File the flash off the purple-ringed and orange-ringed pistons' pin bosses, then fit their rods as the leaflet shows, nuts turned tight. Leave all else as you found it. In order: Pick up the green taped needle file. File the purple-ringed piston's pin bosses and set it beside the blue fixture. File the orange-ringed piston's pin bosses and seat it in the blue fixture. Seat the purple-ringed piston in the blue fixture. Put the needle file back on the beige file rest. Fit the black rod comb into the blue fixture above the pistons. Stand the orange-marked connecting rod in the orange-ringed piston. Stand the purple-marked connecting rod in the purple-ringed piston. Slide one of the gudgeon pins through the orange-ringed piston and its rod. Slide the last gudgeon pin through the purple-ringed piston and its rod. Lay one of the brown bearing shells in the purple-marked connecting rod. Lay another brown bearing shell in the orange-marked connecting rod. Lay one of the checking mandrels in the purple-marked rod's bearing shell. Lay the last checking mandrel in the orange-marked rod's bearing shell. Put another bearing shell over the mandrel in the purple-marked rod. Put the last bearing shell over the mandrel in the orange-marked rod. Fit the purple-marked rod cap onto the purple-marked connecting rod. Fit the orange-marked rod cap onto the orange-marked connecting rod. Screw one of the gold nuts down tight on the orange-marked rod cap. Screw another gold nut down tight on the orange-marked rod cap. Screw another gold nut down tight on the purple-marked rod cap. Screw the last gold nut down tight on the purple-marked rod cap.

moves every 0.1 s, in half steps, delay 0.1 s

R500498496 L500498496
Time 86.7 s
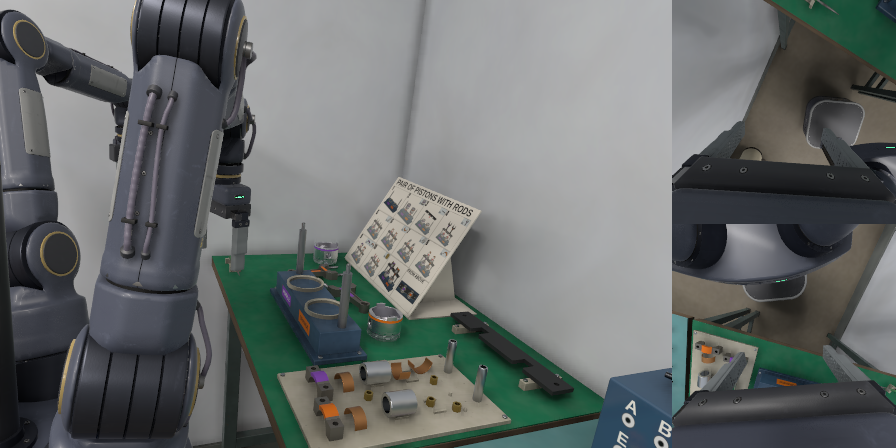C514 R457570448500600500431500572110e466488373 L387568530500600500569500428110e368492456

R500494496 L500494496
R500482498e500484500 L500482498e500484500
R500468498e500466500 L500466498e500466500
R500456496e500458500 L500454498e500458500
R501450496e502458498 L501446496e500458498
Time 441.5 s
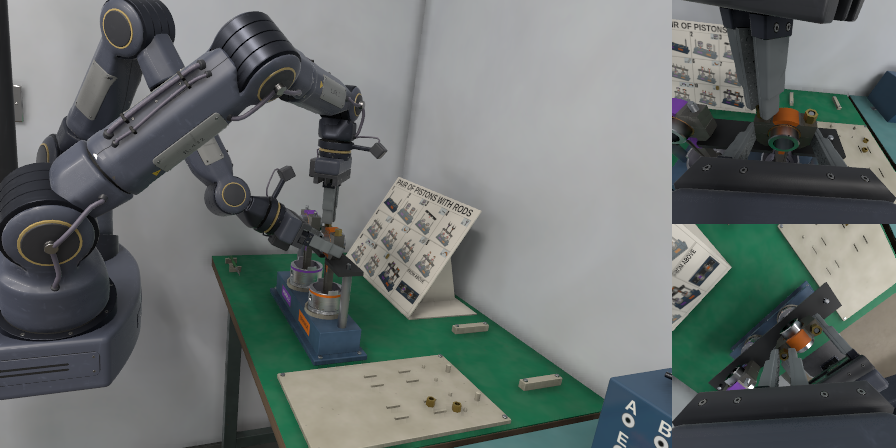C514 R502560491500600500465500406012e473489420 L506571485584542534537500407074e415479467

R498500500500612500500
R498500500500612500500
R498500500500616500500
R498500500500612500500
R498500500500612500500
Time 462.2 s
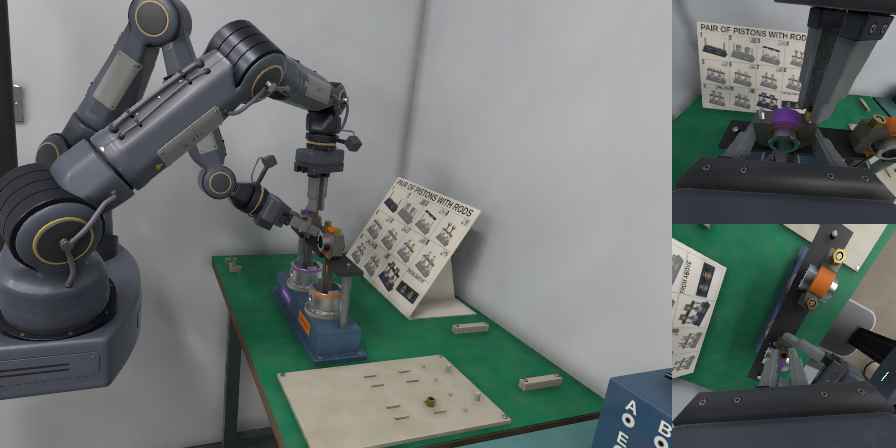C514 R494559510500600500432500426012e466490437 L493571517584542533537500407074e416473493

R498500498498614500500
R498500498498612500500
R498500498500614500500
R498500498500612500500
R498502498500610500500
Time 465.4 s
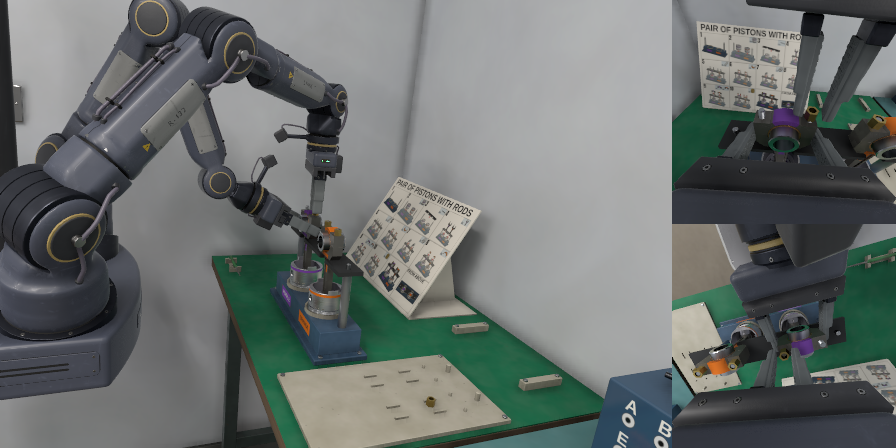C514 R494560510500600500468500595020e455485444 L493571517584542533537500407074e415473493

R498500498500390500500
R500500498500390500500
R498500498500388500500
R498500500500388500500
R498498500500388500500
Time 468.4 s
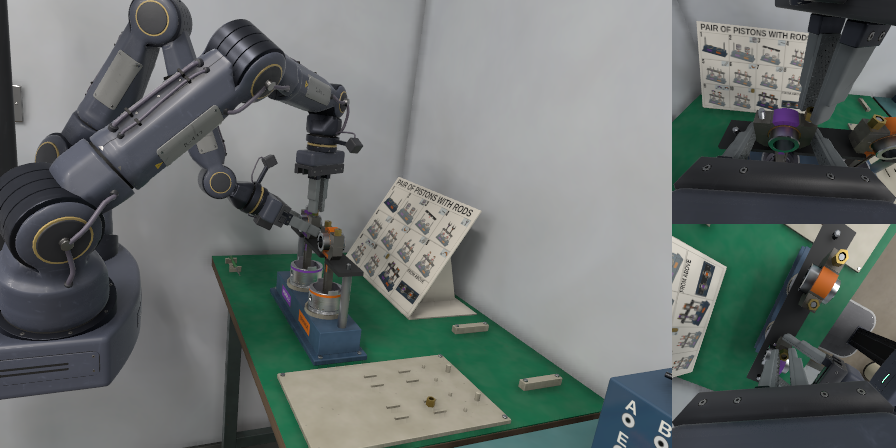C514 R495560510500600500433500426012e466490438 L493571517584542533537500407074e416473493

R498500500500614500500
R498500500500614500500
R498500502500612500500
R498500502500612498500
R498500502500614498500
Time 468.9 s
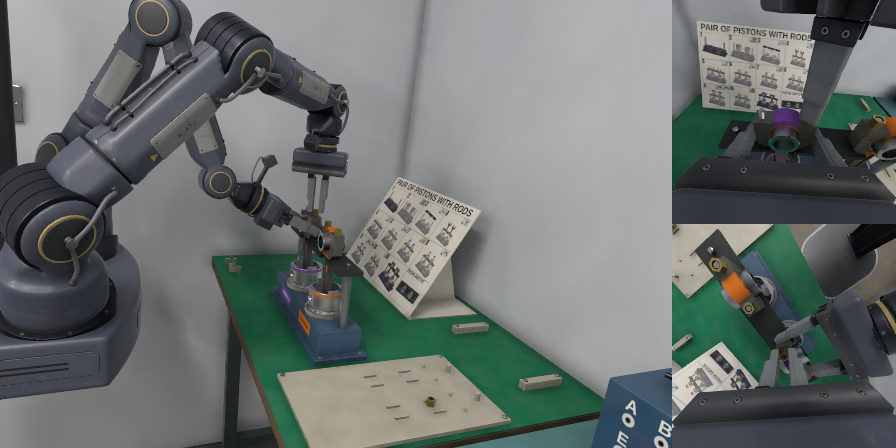C514 R494560510500600500403500524012e461487440 L493571517584542533537500407074e416473493

R500500500500612500500
R500500500500612500500
R500500500500612500500
R500500500500614498500
R500500500500614498500
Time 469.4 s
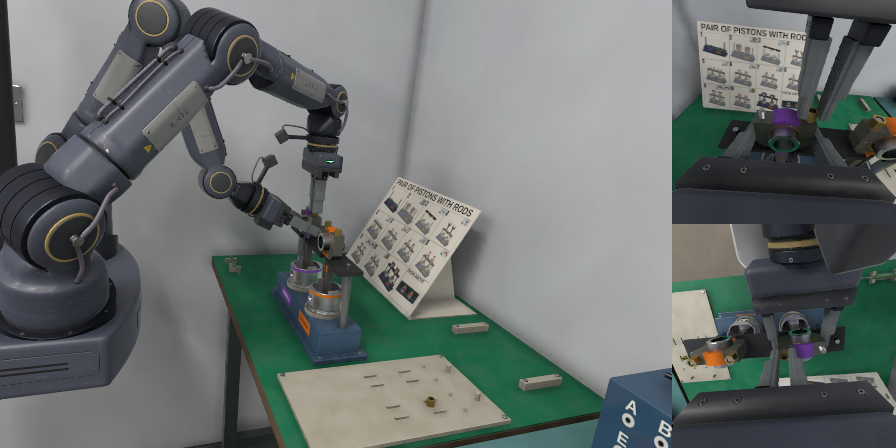C514 R494560510499600500475500597012e456485444 L493571517584542533537500407074e416473493

R500500500500612498500
R500500500500610500500
R500500498500614500500
R500500498500612498500
R500500498500610498510
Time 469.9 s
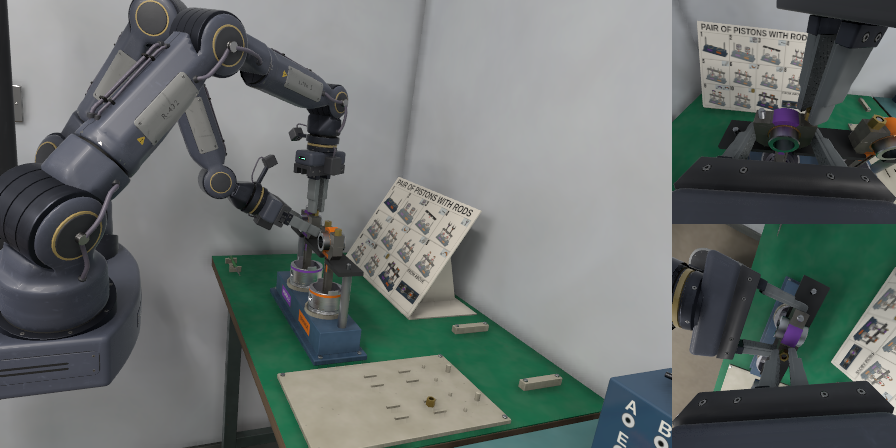C514 R494560510499600500572500569012e450484448 L493571517584542533537500407074e416473493

R500500498500578498508
R500500498500542500500
R500500498500518500500
hold
hold
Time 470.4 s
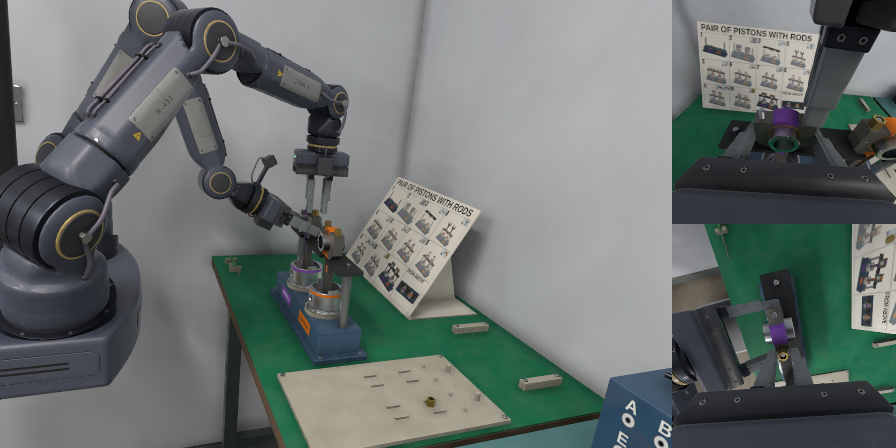C514 R495561510500600501597500525020e446484451 L493571517584542533537500407074e416473493

hold
hold
R498498498500452500500
R498498498500404500500
R498498498500390498500
R498498498500388498500
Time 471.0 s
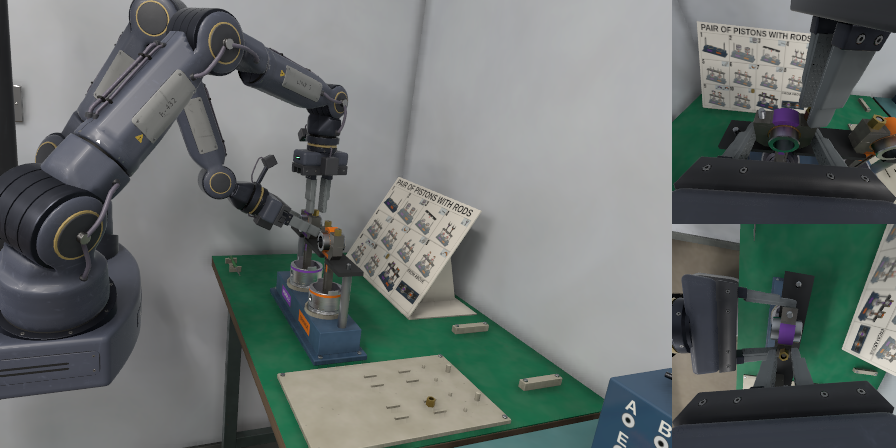C514 R495560510500600500575500566020e448483449 L493571517584542533537500407074e416473493

R498498500500386500500
R498498500500388500500
R498498498500386500500
R498498498500388500500
R498498498500386500500
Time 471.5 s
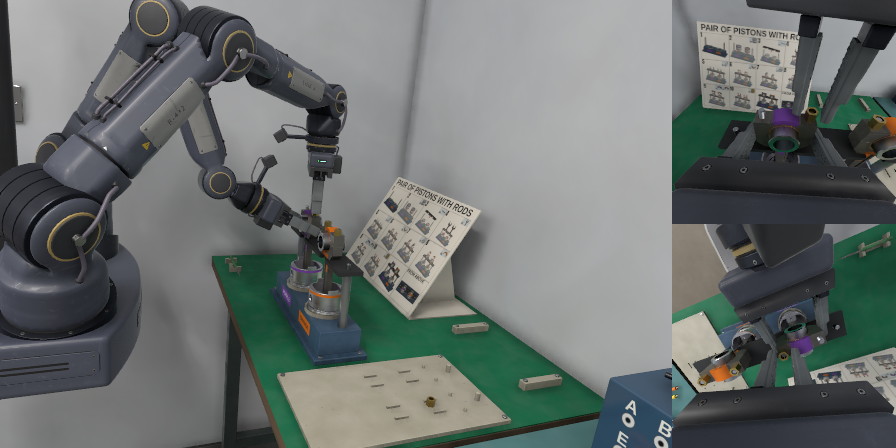C514 R494560510500600500479500598020e454484445 L493571517584542533537500407074e416473493

R498500498500388500500
R498500498500384500500
R498500498500386500500
R498498498500390500500
R498498498500386498500
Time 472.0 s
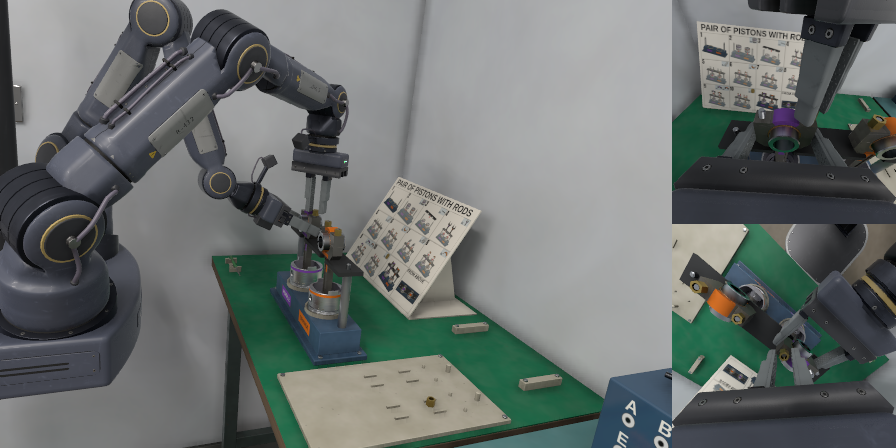C514 R494560510499600500404499528020e460486441 L493571517584542533537500407074e416473493

R498498500500386498500
R498498500500388500500
R498498498500388500500e525518489
R500500498500386500500
R498500498500386500500
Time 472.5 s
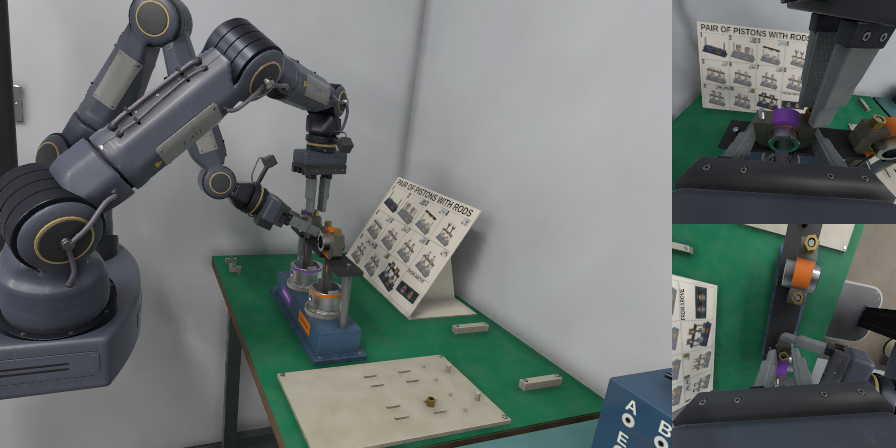C514 R494560510500600500430500429020e465489438 L493571517584542533537500407074e416473493

R498498500500388500500
R498498498500388500500
R498498498500386500500
R498500498500390500500
R496500500500394500480
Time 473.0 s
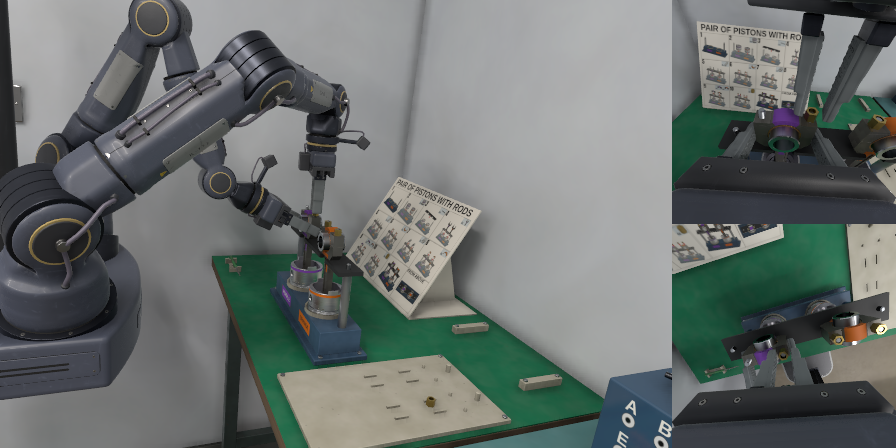C514 R494560510500600500528500404020e470493436 L493571517584542533537500407074e416473493

R498500500500422500500
R498498498502458500500
R498498498502482500500
hold
hold
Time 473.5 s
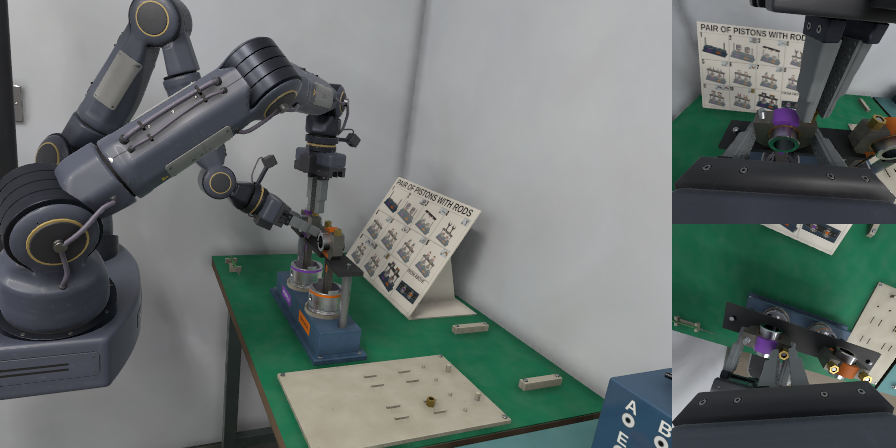C514 R494560510500600500571500430013e472495435 L493571517584542533537500407074e416473493

hold
hold
R500498500500548500500
R500498500500596500500
R500498500500614498500
R500498498498612498500
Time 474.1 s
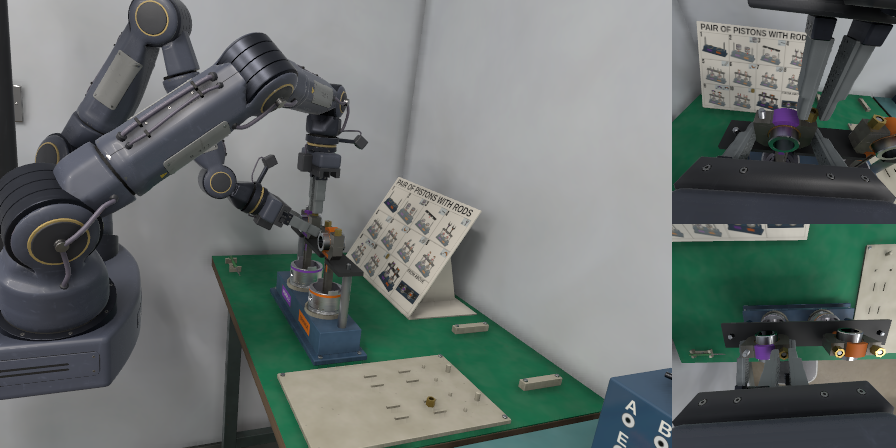C514 R494560510500600500533501406012e471494435 L493571517584542533537500407074e415473493

R500498498500616500500
R500498498500614500500e489490507
R500498498498614500500
R500498496498612500500
R500498496500612498500
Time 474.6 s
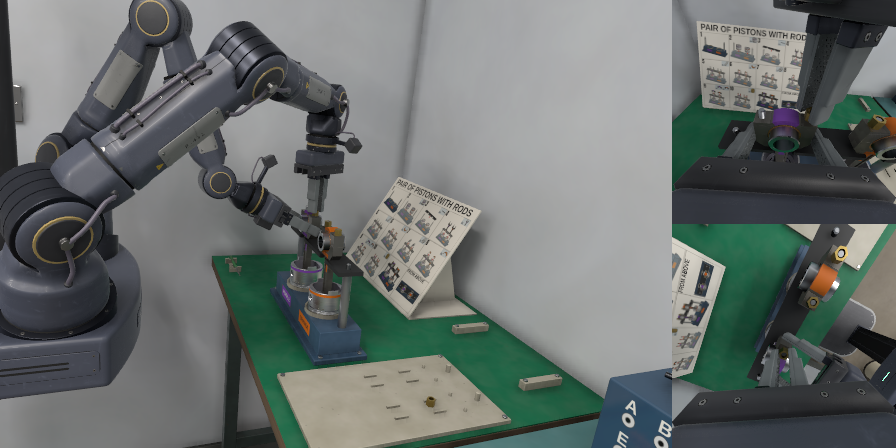C514 R494560510499600500432500427012e466490438 L493571517584542533537500407074e416473493

R498498496498612498500
R498498496498614500500
R498498496498612500500
R498498496498614500500
R498498496500612500500
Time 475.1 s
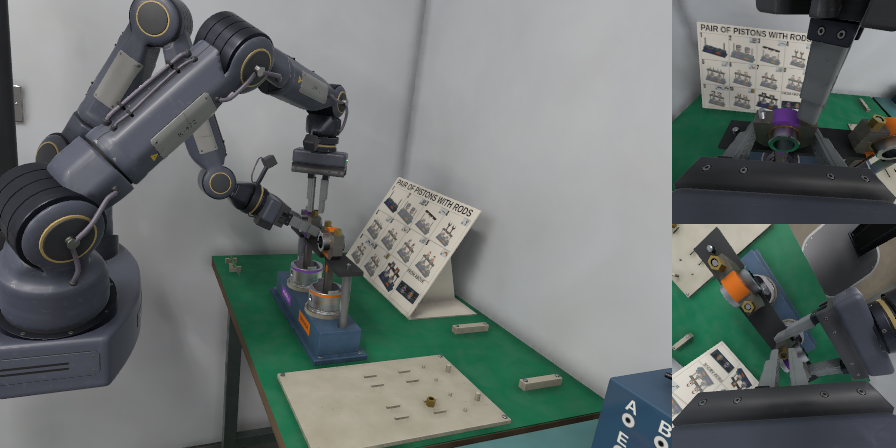C514 R494560510500600500403500524012e461487441 L493571517585542533537500407074e416473493

R498498496500612500500
R496498497500614502500
R496498497500612502500
R496498497498610500500
R496498497498612500500
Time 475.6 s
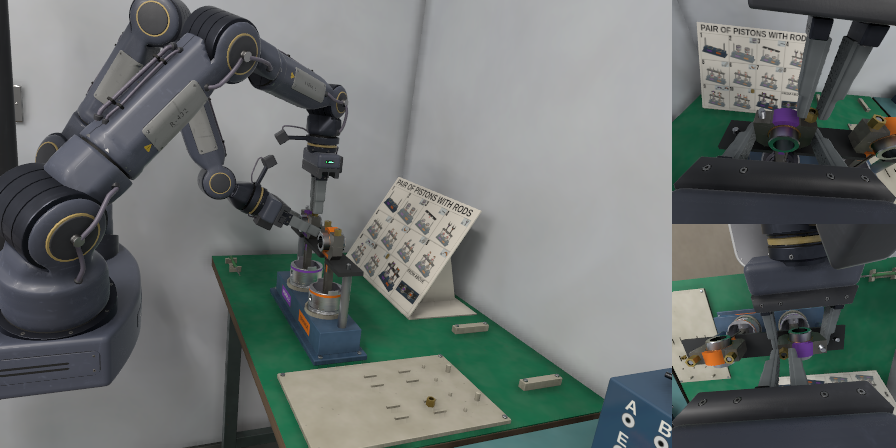C514 R495560510500600501474499597012e455484444 L493571517585542533537500407074e416473493

R496498499500614500500
R496500499500612500500
R496500499500610502500
R496500499500612502500
R496498500500606500510
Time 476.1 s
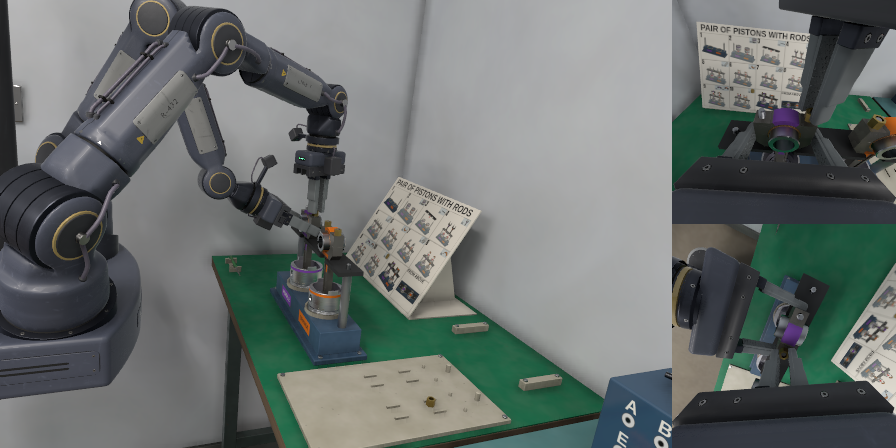C514 R495560510500600501572500569012e449483448 L493571517584542533536500407074e416473493

R496498500498578500508
R498498500500544500500
R498498500500516500500
hold
hold
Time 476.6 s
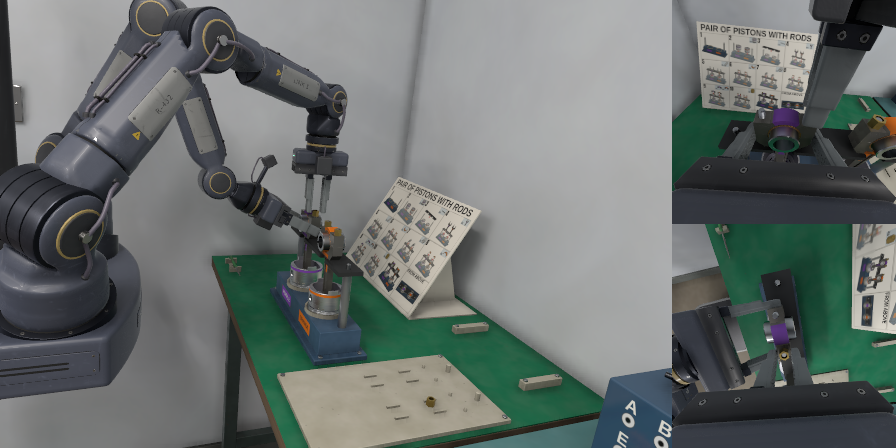C514 R494560510500600500597500526020e446483451 L493571517584542533537500407074e416473493

hold
hold
R498500498500452500500
R498500498500406500500
R498498498500390500500
R498498498500388500500
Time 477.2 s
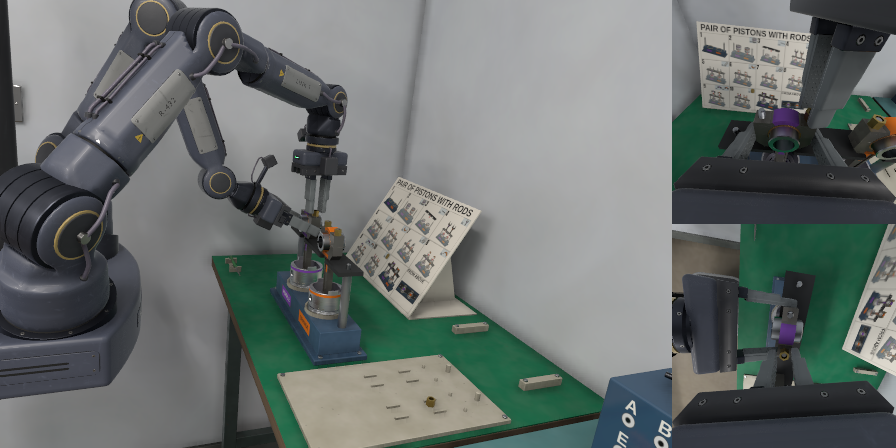C514 R494561510500600500575500566020e448483450 L493571517584542533537500407074e416473493

R498498500500386500500
R498498498500386500500
R498498498500386500500
R498500498500388500500
R500500498500386500500
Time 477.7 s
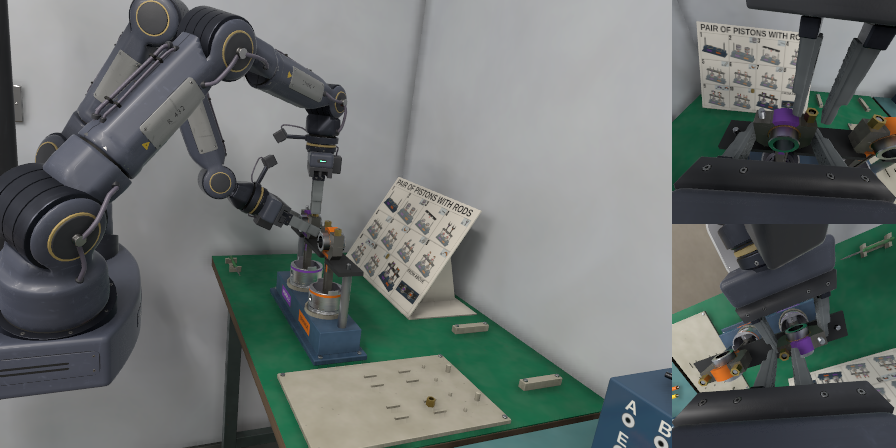C514 R494560510500600500479500598020e453484445 L493571517584542533537500407074e416473493

R498498500500386500500e530512482
R498498500500388500500
R500500498500388500500
R498500498500386500500
R498498498500388500500
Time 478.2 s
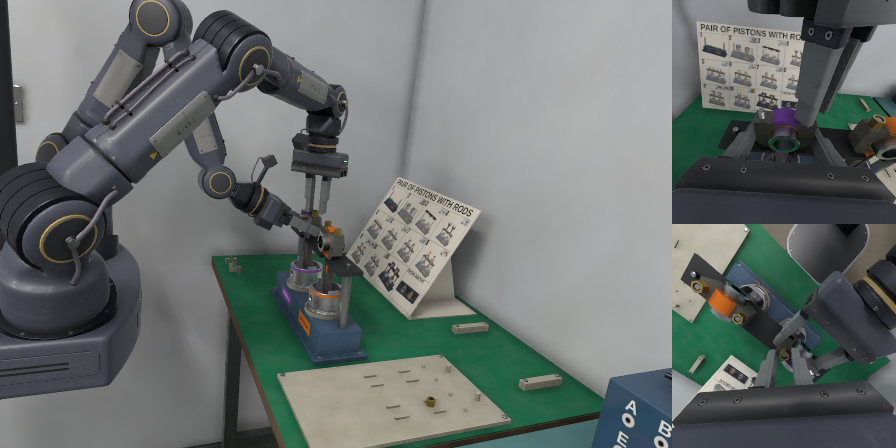C514 R494561510500600500404500528020e460487441 L493571517584542533537500407074e416473493

R498498500500386500500
R498498500500388500500
R498500498500388500500
R498500498500388500500
R498500500500386500500
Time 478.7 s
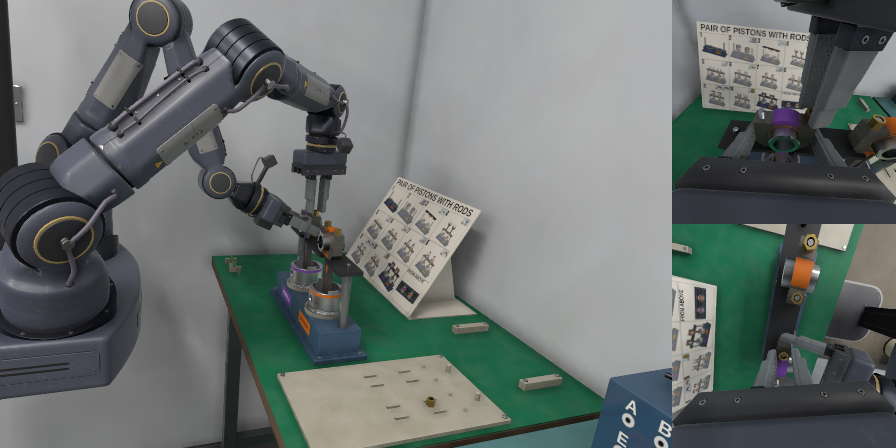C514 R494561510500600500429500429020e465490438 L493571517584542533537500407074e416473493

R498498500500388500500
R498498498500388500500
R498498498500388500500
R498500500500388500500
R498500500500392500480
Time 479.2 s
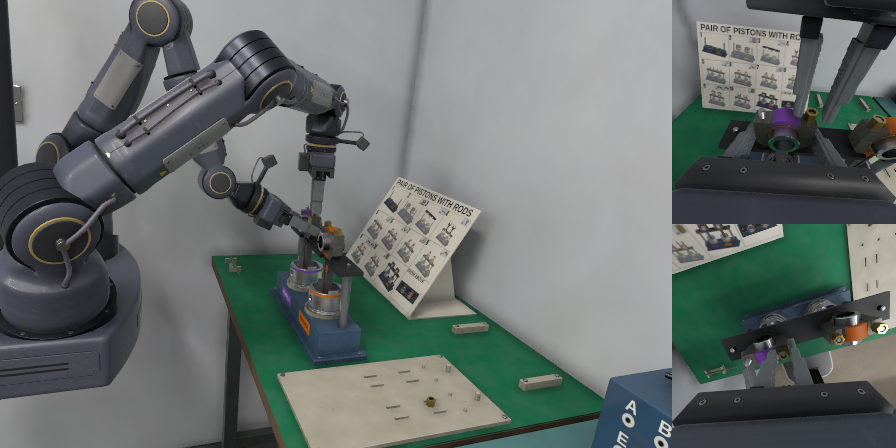C514 R494560510500600500528500404020e470493436 L493571517584542533537500407074e416473493

R498498498502424500500
R498498498502458500500
R500498498500482500500
hold
hold
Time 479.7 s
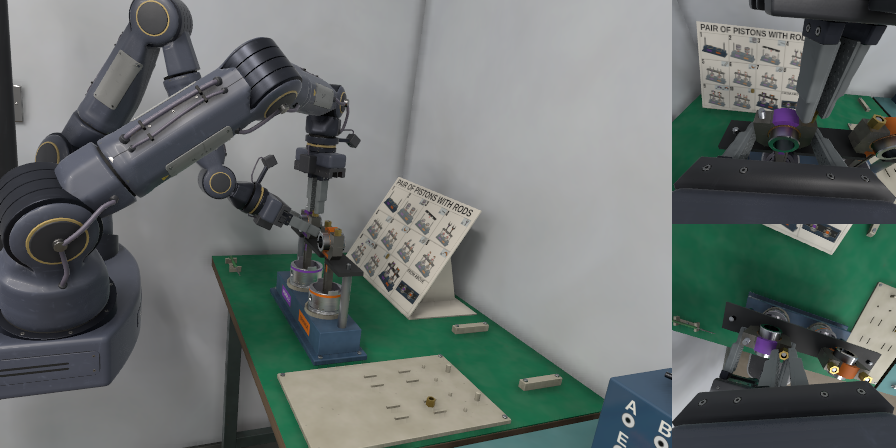C514 R494560510500600500571500430012e472495435 L493571517584542533537500407074e416473493

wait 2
R498498500500548498500
R498500500500596498500
R498500500500612500500
R500500498500612500500
R500500498500612500500e489492507
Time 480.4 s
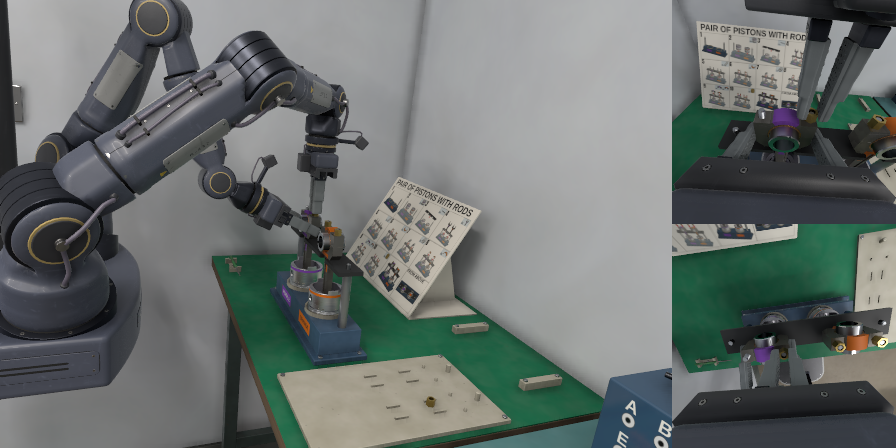C514 R494560510500600500521500402012e470493436 L493571517584542533537500407074e416473493

R500500498500612500500
R500500498498614500500
R500500498498612500500
R500500496498612498500
R498500496498614498500
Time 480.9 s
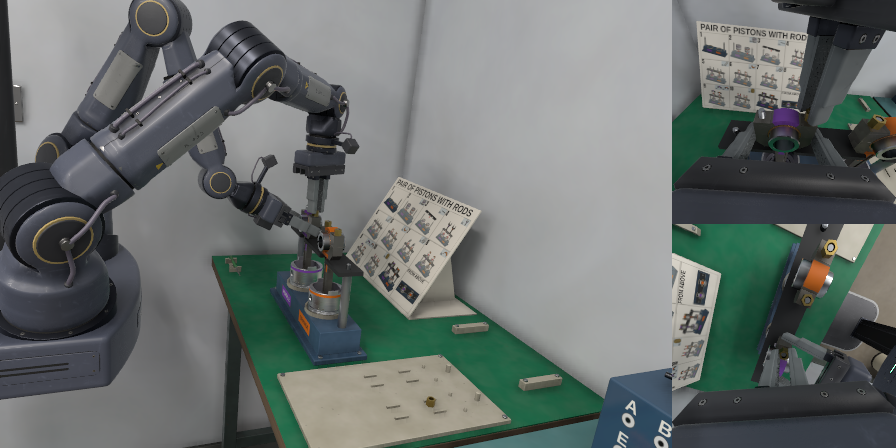C514 R494561510499600500425500434012e466490438 L493571517584542533537500407074e416473493

R498500496500612500500
R498500496500612500500
R498500496498612500500
R498500496498614500500
R498500496498614500500
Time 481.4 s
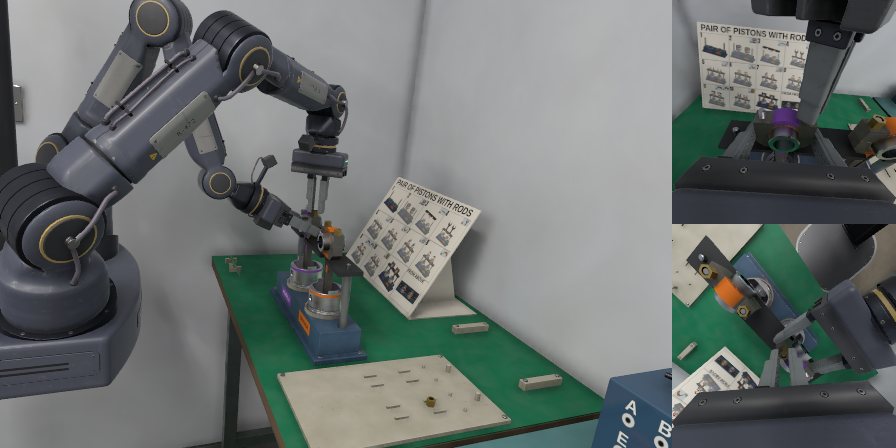C514 R494561510500600500406500534012e460486441 L493571517584542533537500407074e416473493

R498500496500612500500
R496500497500610500500
R496500497500614502500
R496500499498614502500
R496500499498614500500
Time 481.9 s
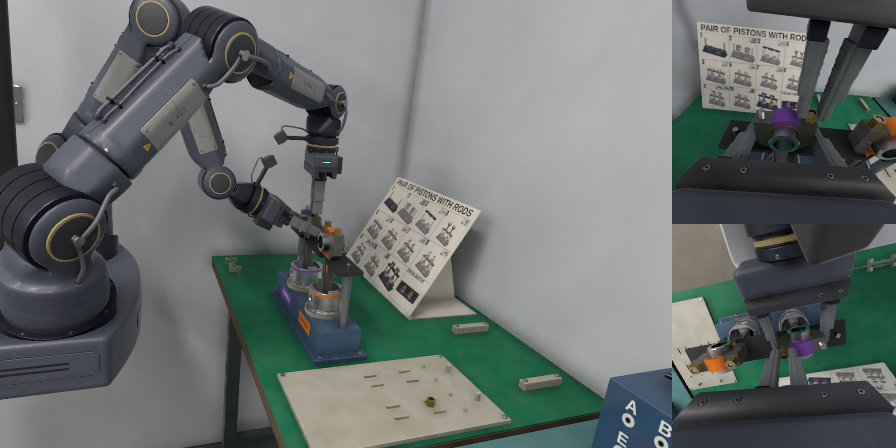C514 R495561510500600501484499599012e454484444 L493571517585542533537500407074e416473493

R496500499500614500500
R496500499500614500500
R496500499500612500500
R498500498500606500510
R498500500500576500508
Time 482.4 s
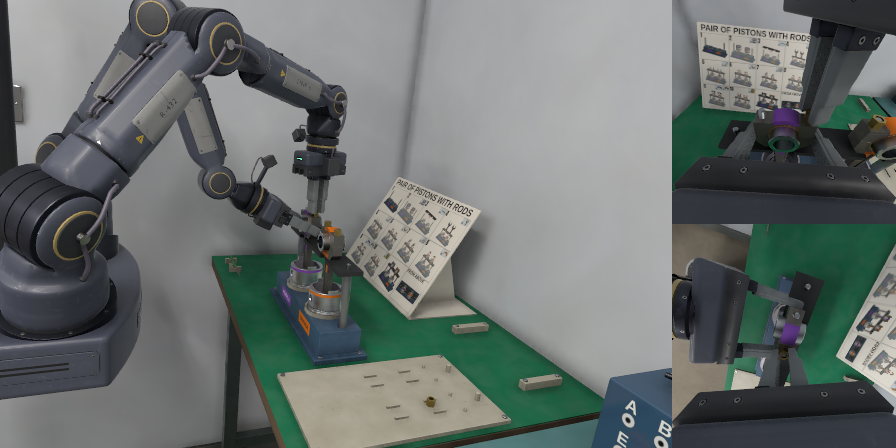C514 R494561510500600500579500561012e448483449 L493571517584542533537500407074e416473493

R498498500500542500500e499504504
R498498498500518500500
hold
hold
hold
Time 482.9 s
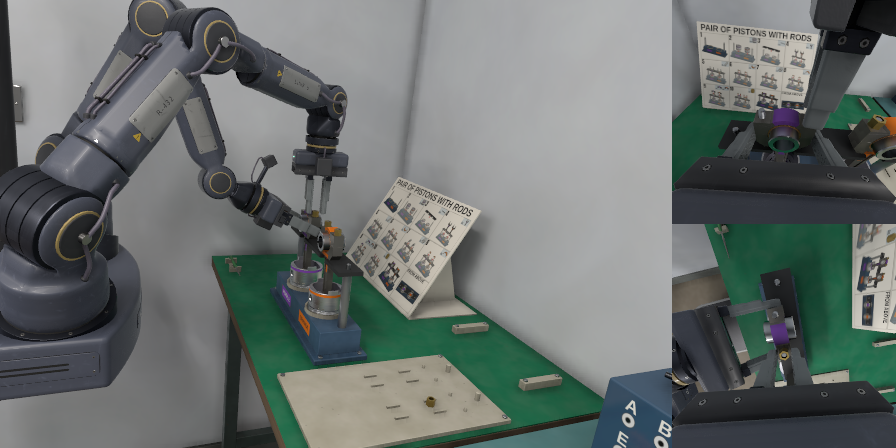C514 R494561510500600500597500525020e446483450 L493571517584542533537500407074e415473493

hold
hold
R498498500500452500500
R498498500500406500500
R500498498500388500500
R500500498500388500500
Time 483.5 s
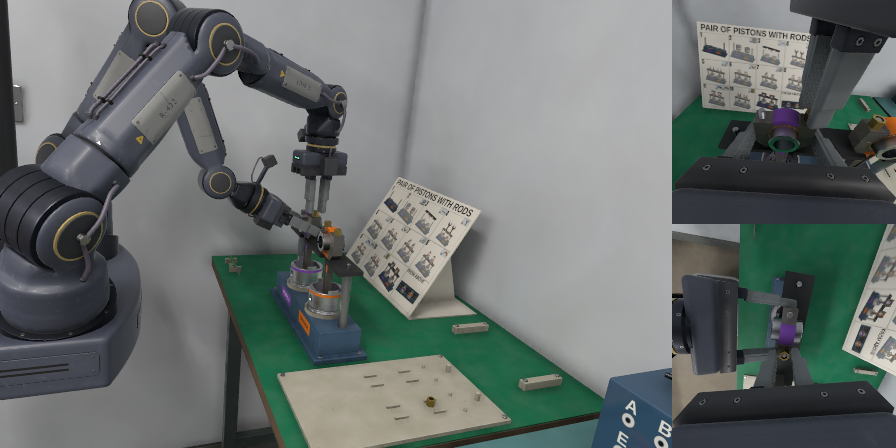C514 R494561510500600500576500565020e448484449 L493571517584542533537500407074e415473493

R498500498500386500500
R498498500500386500500
R498498498500388500500
R498498498500386500500
R498498498500386500500
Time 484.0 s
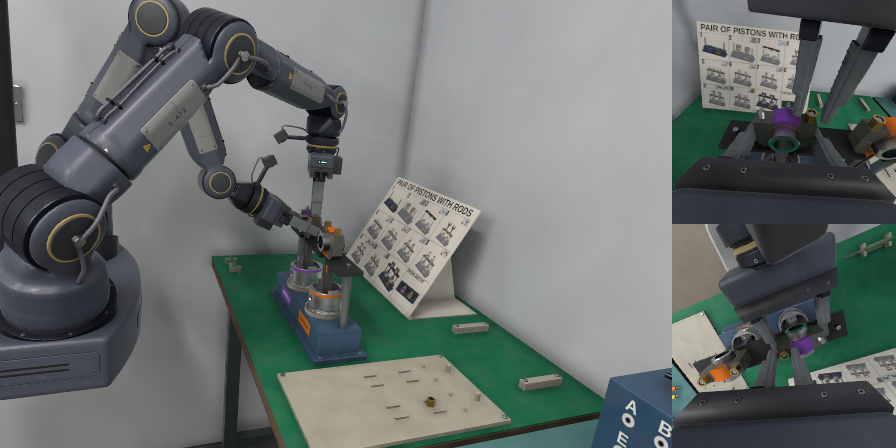C514 R494561510500600500479500598020e454485445 L493571517584542533537500407074e415473493

R498500500500386500500
R498500500500386500500
R498500500500386500500
R500498498500386500500
R498498498500386500500
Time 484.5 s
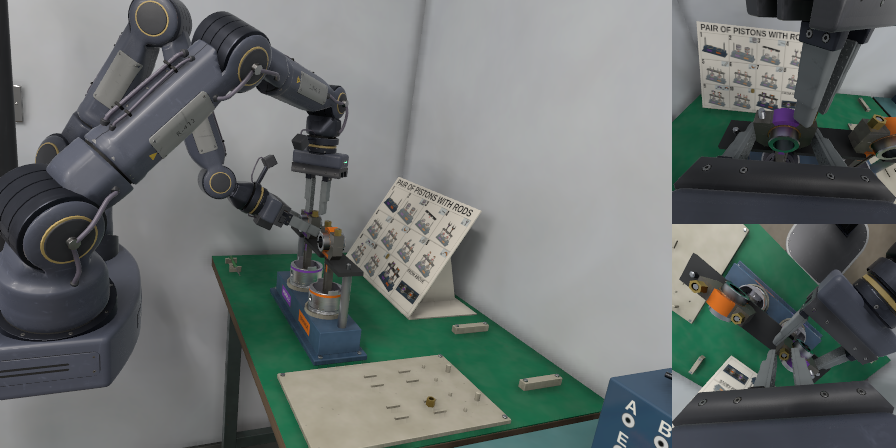C514 R494561510500600500404500528020e460487441 L493571517584542533537500407074e415473493

R498498500500386500500
R498500500500386500500
R498500498500388500500
R498500498500386500500
R498498500500388500500
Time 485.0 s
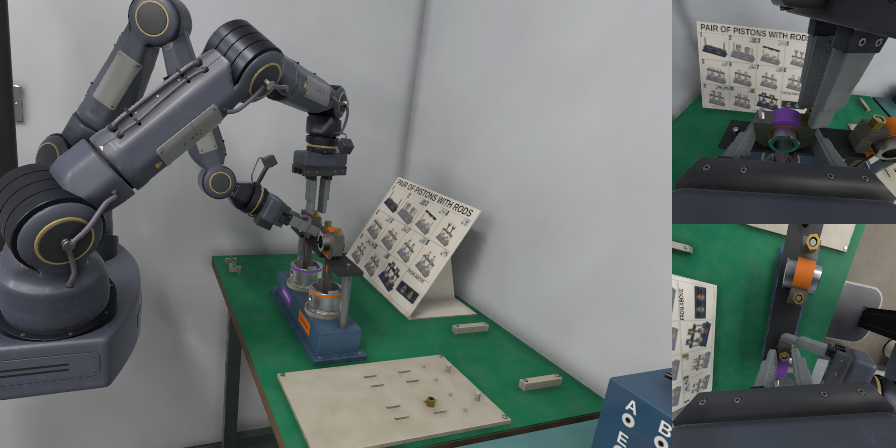C514 R495561510500600500429500430020e465490438 L493571517584542533537500407074e415473493

R498498500500386500500
R498500498500388500500
R498500498500388500500
R498498500500386500500
R498498500500394500480e521520491
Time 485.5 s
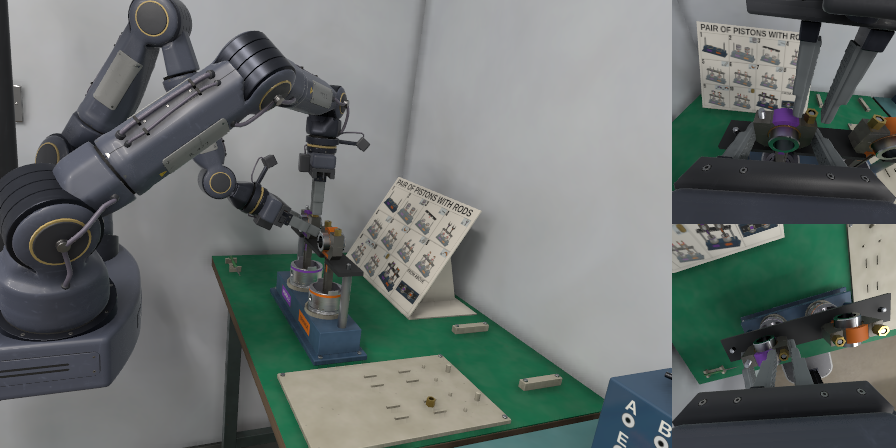C514 R495561510500600500528500404020e470493436 L493571517584542533537500407074e415473493

R498500498500422500500
R498500498502458500500
R498498500502482500500
R498498500500496500500
hold
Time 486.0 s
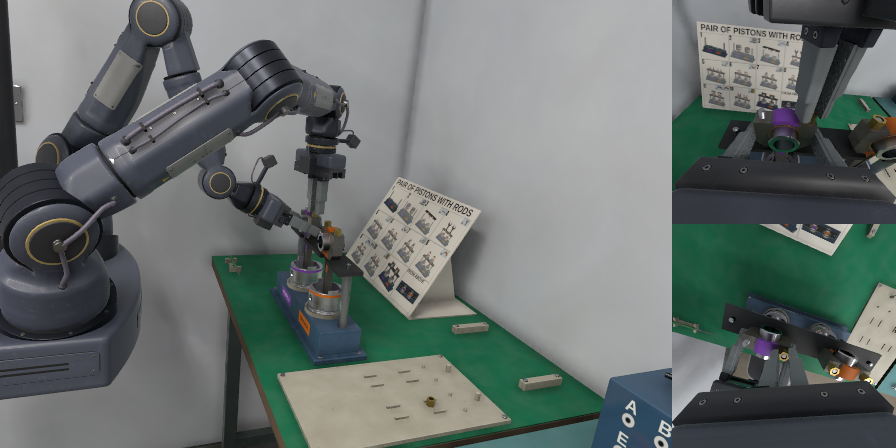C514 R494561510500600500571500429012e473496435 L493571517584542533537500407074e416473493

hold
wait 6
R498496500500546500500
R498498500500592500500
R498498500500610500500
R498498500500608500500
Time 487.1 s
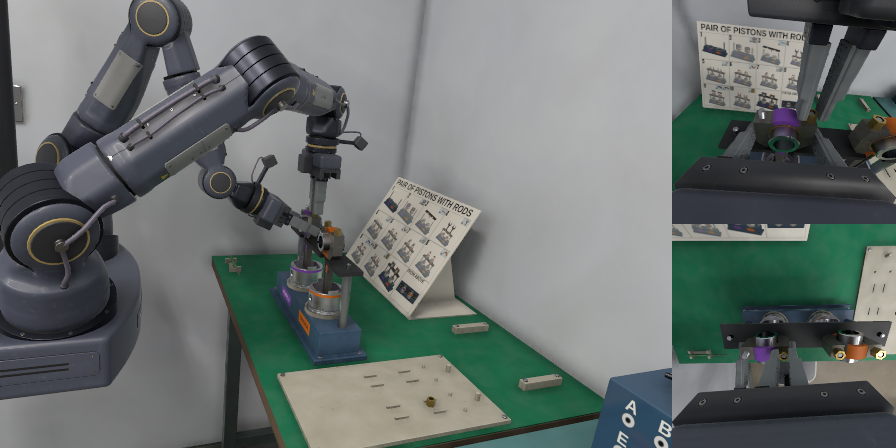C514 R495561510500600500534500406012e471495436 L493571517584542533537500407074e416473493

R498498500500610500500
R498498500500610500500
R498498500500610498500
R498498500500610500500
R498498502500610500500
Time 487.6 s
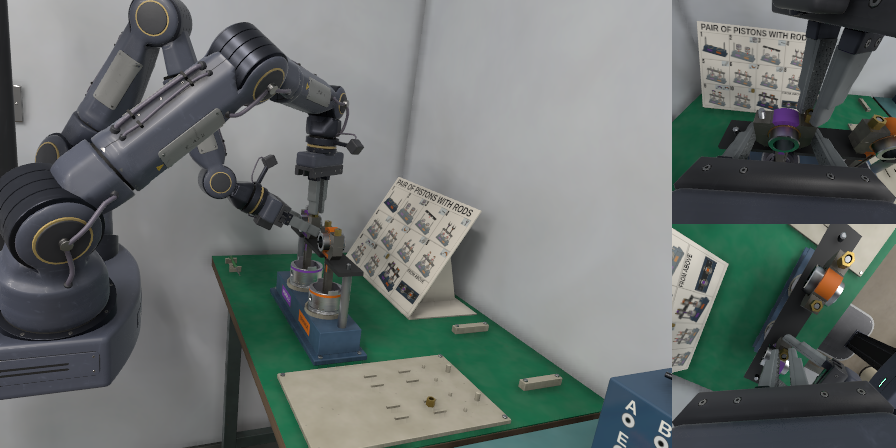C514 R495561510500600500436500423012e467491438 L493571517584542533537500407074e416473493

R498498502500608500500
R498498500500610500500
R498498500500612500500
R498498500500610500500
R498498502500608500500
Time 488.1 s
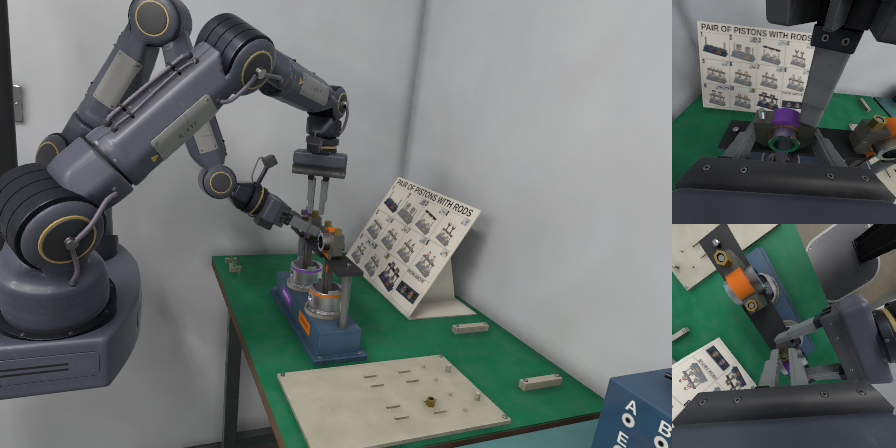C514 R494561510500600500401500516012e461488440 L493571517584542533537500407074e416473493

R498498502500610500500
R498498502500608500500
R498498500500608498500e487496510
R498498500500610498500
R498498500500608500500
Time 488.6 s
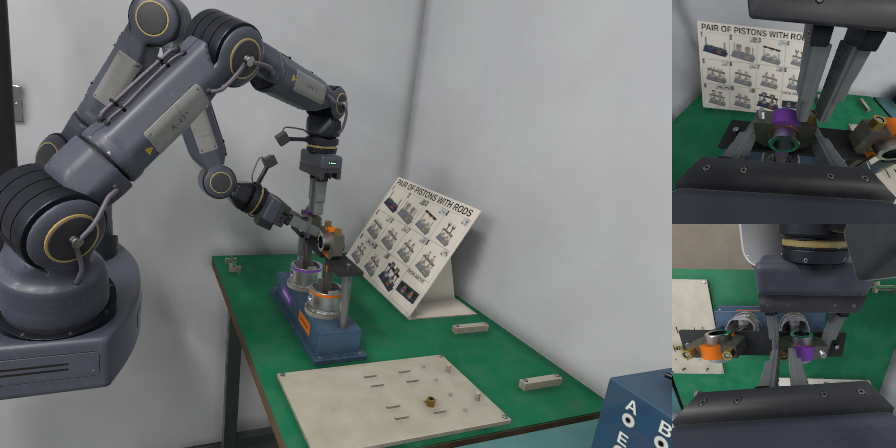C514 R494561510500600500463500593012e456486444 L493571517584542533537500407074e416473493

R498498500500608500500
R498498500500598500500
R498498500500590498500
R500498500500586498500
R500498500500586500500
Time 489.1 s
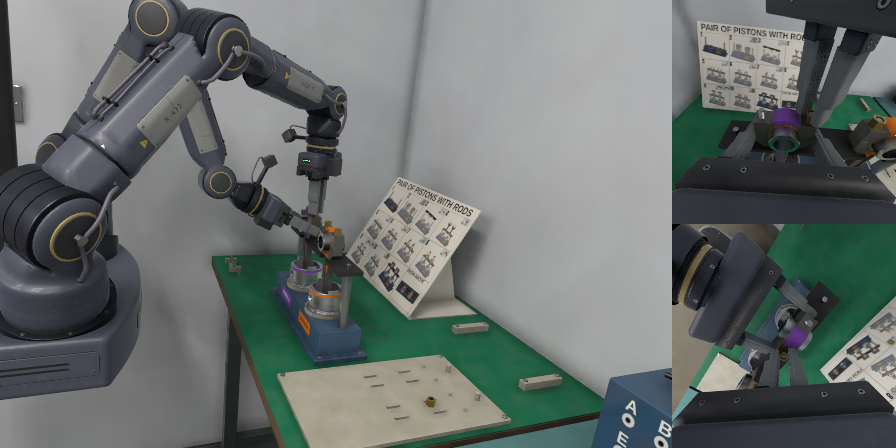C514 R494561510500600500553500585012e452484447 L493571517584542533537500407074e416473493

R500498500500584500500
R498498500500586498500
R498498500500586498500
R498496500502584500500
R498496500502586500500
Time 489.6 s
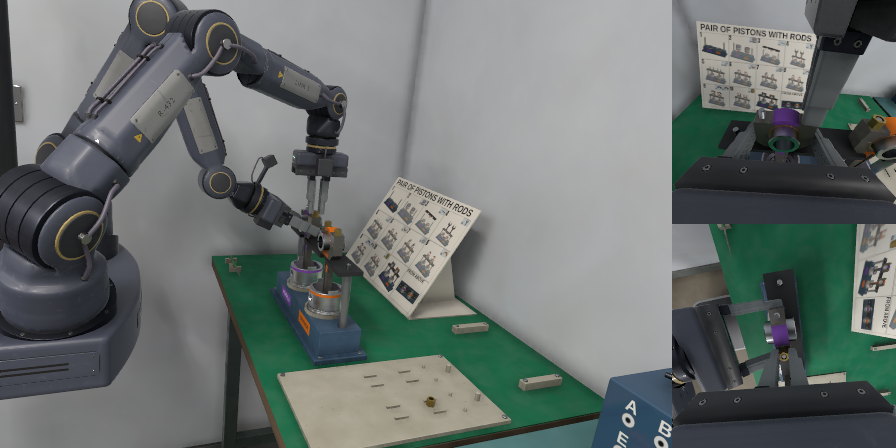C514 R494561510500600500598500522013e447484451 L493571517584542533536500407074e416473494

R500498498500580500500
R500498498500550500500
R498498498500518498500
hold
hold
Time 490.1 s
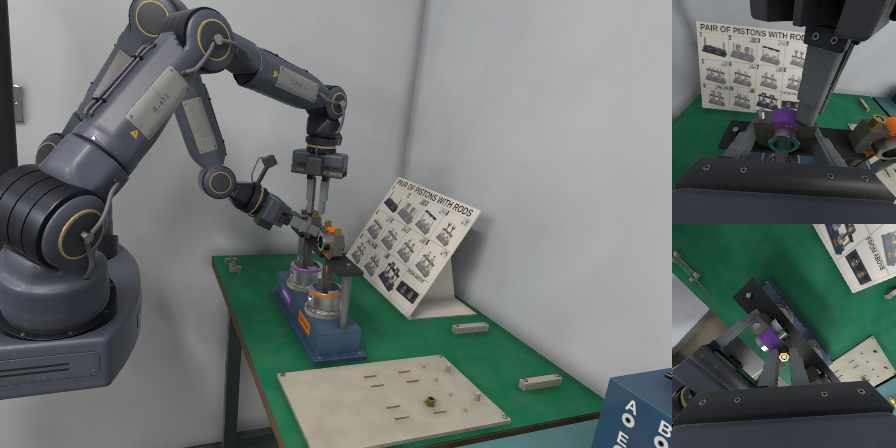C514 R494561510501600500597500476014e444484453 L493571517585542533536500407074e416473494

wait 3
R498498496
hold
hold
R498498496498500502510
R498498496498500502506
R498498496500500500500
hold
hold
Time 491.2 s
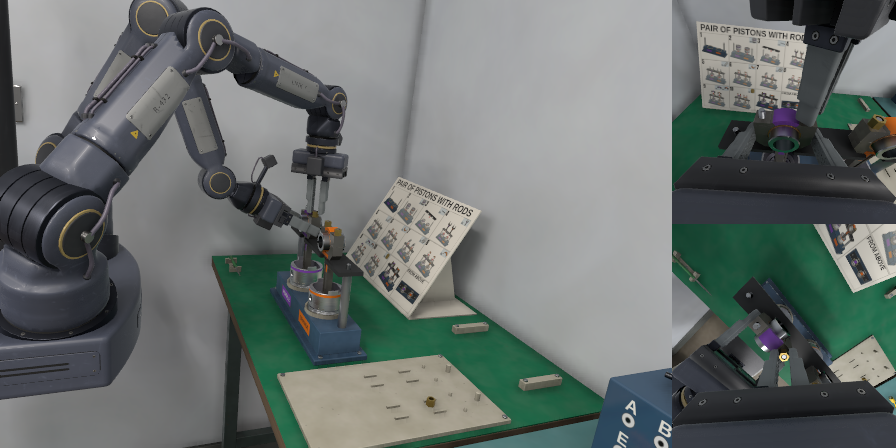C514 R494561510500600500597500476014e444484453 L493571517585542533536500407074e416473493

hold
R500498500500484500500
R500500498500456500500
R500500498500438500500
R498498498500432500500
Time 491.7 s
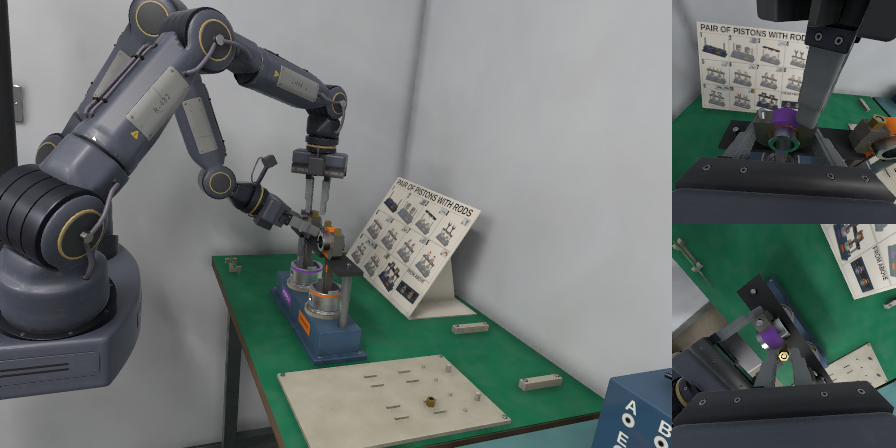C514 R494561510500600500600500491020e445484452 L493571517584542533536500407074e416473493

R498496498500446500500
R498498498500474500500
hold
hold
R498498498500502500480
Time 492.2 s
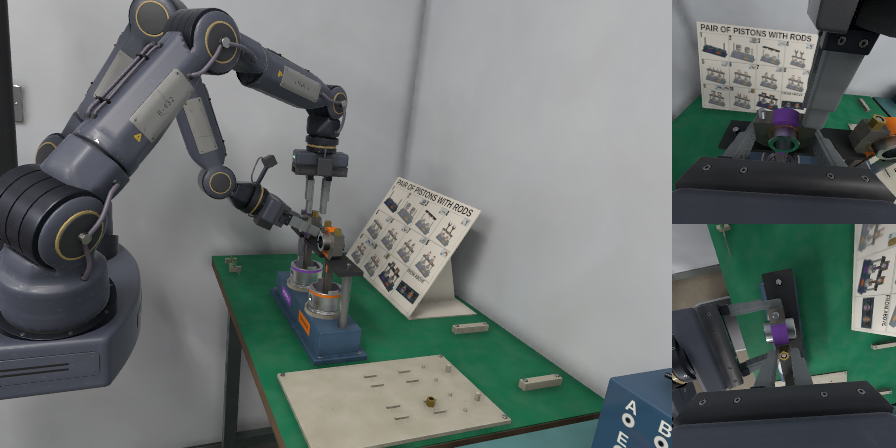C514 R494561510500600500596500528020e447484450 L493571517584542533537500407074e416473493

hold
hold
hold
hold
hold
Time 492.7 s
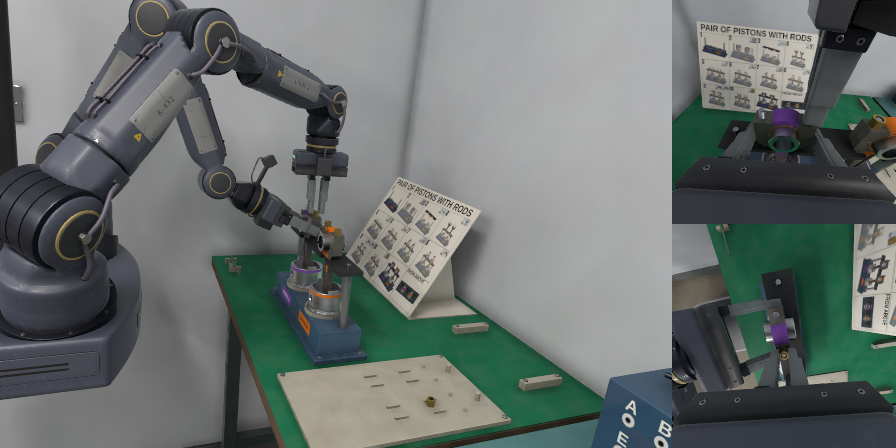C514 R494561510500600500596500527012e447484450 L493571517584542533537500407074e416473493

R498500498500506500500
R500500498500516500500
R498500498500524500500
R498500498500528500500
R498500498500524500500
